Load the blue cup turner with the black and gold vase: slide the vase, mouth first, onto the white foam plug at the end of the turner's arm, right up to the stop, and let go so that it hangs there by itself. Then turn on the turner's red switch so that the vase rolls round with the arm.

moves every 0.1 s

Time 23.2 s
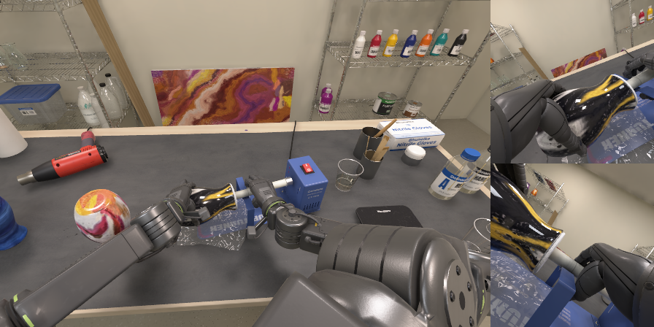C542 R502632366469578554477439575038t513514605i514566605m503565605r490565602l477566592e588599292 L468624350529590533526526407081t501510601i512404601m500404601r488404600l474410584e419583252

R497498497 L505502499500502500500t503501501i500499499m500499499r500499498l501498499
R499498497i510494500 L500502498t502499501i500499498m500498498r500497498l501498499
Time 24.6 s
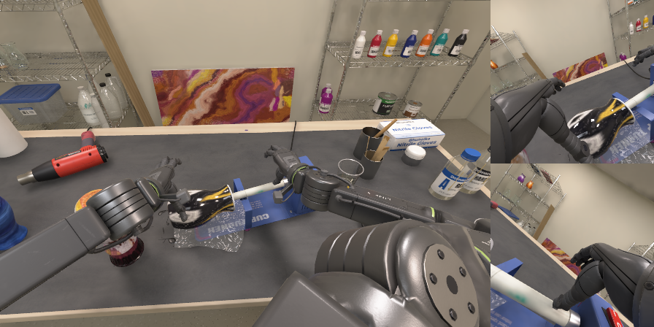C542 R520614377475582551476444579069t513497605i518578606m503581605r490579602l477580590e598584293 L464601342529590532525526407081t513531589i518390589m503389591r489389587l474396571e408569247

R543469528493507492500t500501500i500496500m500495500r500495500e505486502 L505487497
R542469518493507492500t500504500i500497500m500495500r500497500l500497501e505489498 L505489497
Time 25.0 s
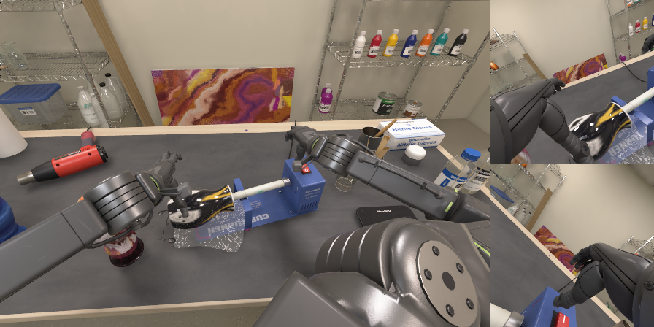C542 R535604385487588545478453586060t513500605i518573605m503574605r490574602l477575592e600579292 L465597341529590532525526407081t513531589i518390589m503389591r489389587l474396571e408567248

R526497497495504494500t500503500e499511489 L503496499
R516505496497503496500t500503500e497513492 L502498499
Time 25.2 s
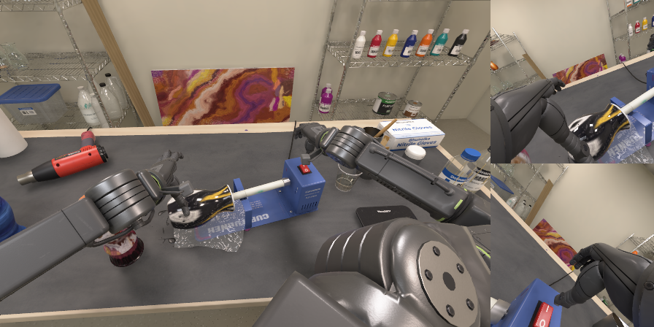C542 R541603385492591542478458588058t513502605i518573605m503573605r490574602l477575592e600581290 L466596341529590532525526407081t513531589i518390589m503389591r489389587l474396571e408567249

Rt500503500 L501498499
Rt500510500i500494500m500497500
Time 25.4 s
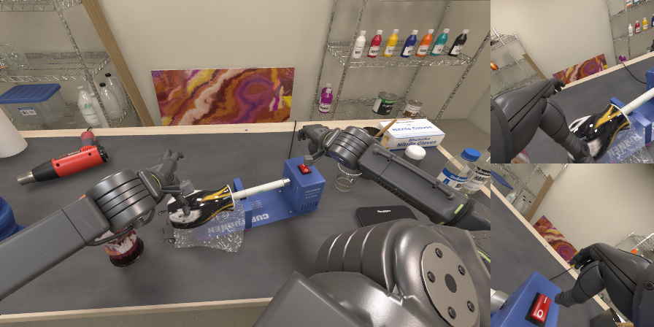C542 R542605384494591541479459589056t513504605i518573605m503573605r490574602l477575592e599582289 L466596342529590532525525407081t513531589i518390589m503389591r489389587l474396571e408567249

R500500498t500500499i500500499m500500499
Rt500507500i500497500m500498500
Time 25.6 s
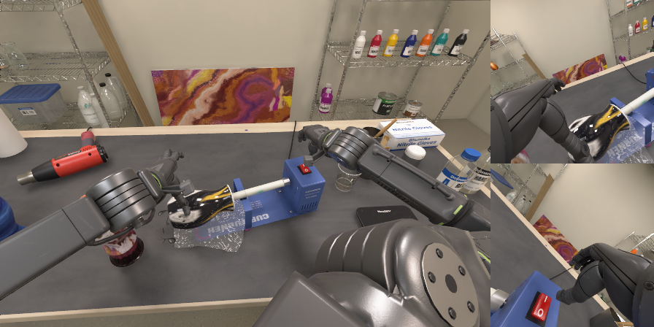C542 R542605384494591541479459589051t513508605i518570605m503572605r490574602l477575592e599583289 L466596342529590532525525407081t513531589i518390589m503389591r489389587l474396571e408567249

Rt500497500i500503500m500502500
hold
hold
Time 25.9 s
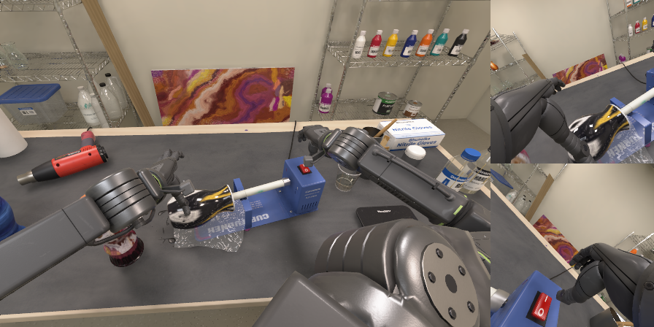C542 R542605384494591541479459589052t513508605i518572605m503573605r490574602l477575592e599583289 L466596342529590532525525407081t513531589i518390589m503389591r489389587l474396571e408567249

L500499497
hold
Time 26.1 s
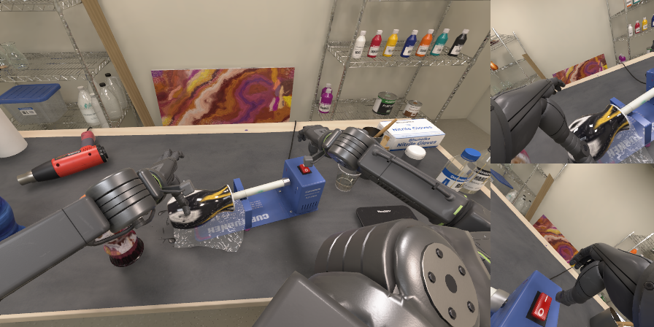C542 R542605384494591541479459589054t513506605i518572605m503573605r490574602l477575592e599583289 L466596341529590532525525406081t513531589i518390589m503389591r489389587l474396571e408567249

hold
hold
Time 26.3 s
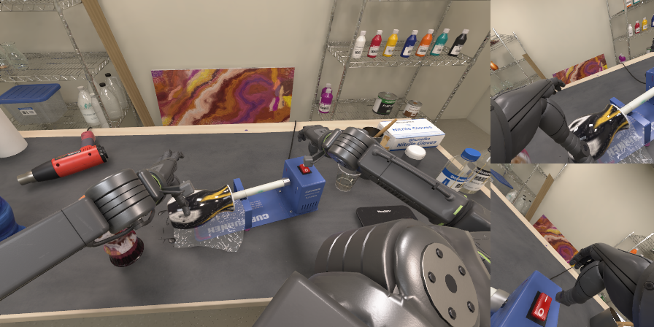C542 R542605384494591541479459589054t513506605i518572605m503573605r490574602l477575592e599583289 L466596341529590532525525407081t513531589i518390589m503389591r489389587l474396571e408567249

hold
R496503501e495509503
R492507503e490518505
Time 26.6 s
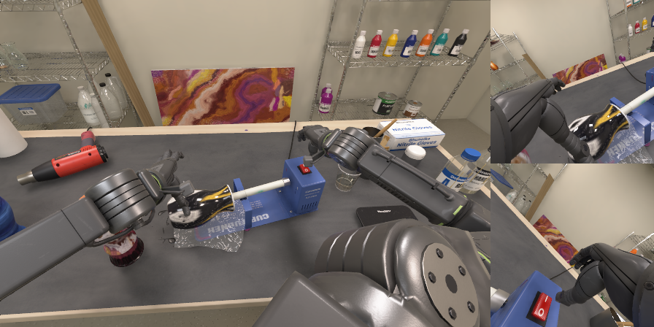C542 R542605385494591541479459589054t513506605i518572605m503573605r490574602l477575592e599583289 L466596341529590532525525407081t513531589i518390589m503389591r489389587l474396571e408567249

R492510502e489520504
R495510500e491518500
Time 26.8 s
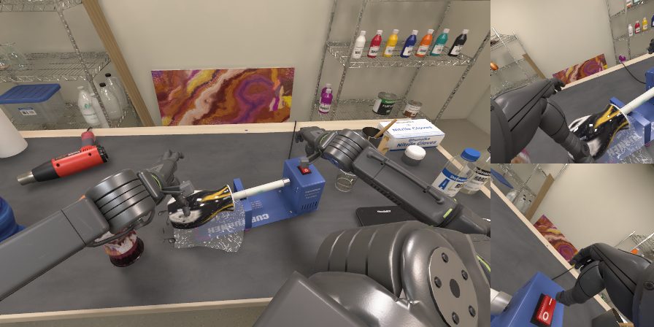C542 R541607385494591540479459589054t513506605i518573605m503573605r490574602l477575592e597587290 L466596341529590532525525407081t513531589i518390589m503389591r489389587l474396571e408567249

R498509499e493515498
R500508499e493513498
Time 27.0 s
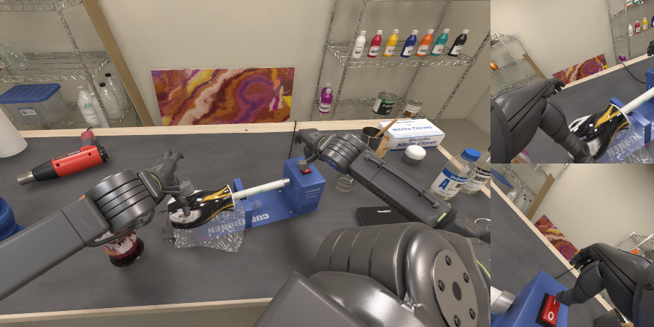C542 R540608385494591541479459589054t512507605i518573605m503573605r490574602l477575592e596590290 L466596341529590532525525407081t513531589i518390589m503389591r489389587l474396571e408567249

R500510500
R500510501
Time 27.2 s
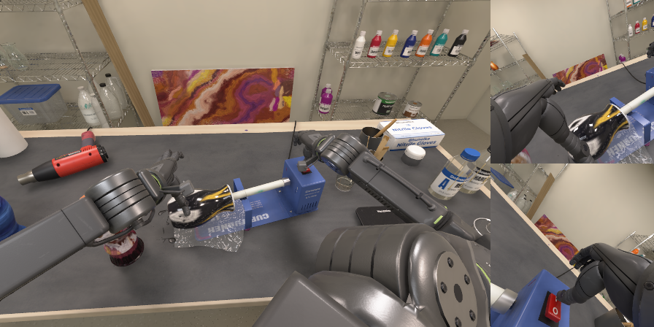C542 R540610386494591541479459589051t512509605i518573605m503573605r490574602l477575592e595592290 L466596341529590532525526407081t513531589i518390589m503389591r489389587l474396571e408567249

R500508500t500496500
Rt501493500
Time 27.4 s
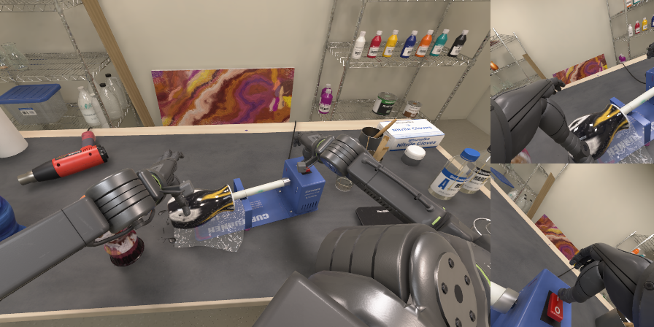C542 R540611386494591540479459589047t513513604i518573605m503573605r490574602l477575592e594592290 L466596341529590532525526407081t513531589i518390589m503389591r489389587l474396571e408567249

Rt500490500
Rt500487500
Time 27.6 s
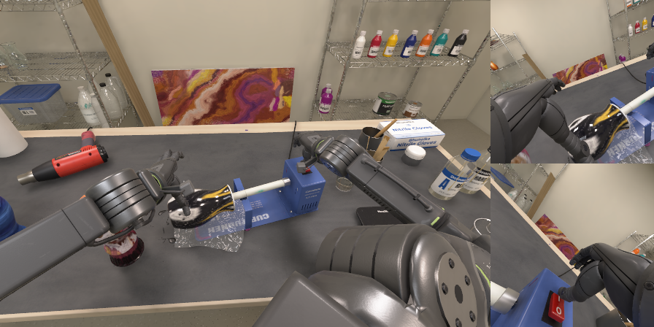C542 R540611386494591540479459589046t513514604i518573605m503573605r490574602l477575592e594592289 L466596341529590532525525406081t513531589i518390589m503389591r489389587l474396571e408567249

Rt500486499
Rt500484499
